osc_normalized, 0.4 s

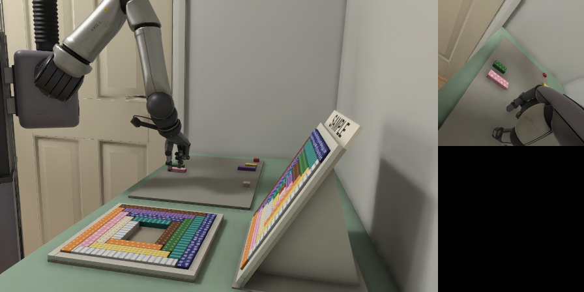R 358 -249 51, -6 0 -100, 84 54 -5, 19, tips 12 17 105, 13 61 105, 5 36 63, -8 34 55. Base. Camera 18 -1165 302, 46 87 -19, 89 -46 3

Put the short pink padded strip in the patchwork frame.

[0.165, 0.358, -0.022, 0.006, -0.070, 0.326, 0.53, 0.000, 0.000, 0.000, 0.000, 0.000, 0.000, 0.000, 0.000, 0.000, 0.000, 0.000, 0.000, 0.000, 0.000, 0.000]
